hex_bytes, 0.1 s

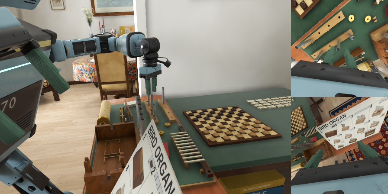R -144 88 228, 50 87 7, -5 11 -99, 110. L 14 292 851, 0 100 0, -62 0 -78, 34. Base. Camera 453, -2 36 93, 100 5 0

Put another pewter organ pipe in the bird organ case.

800800800800800800000800800800800800800B09800800800
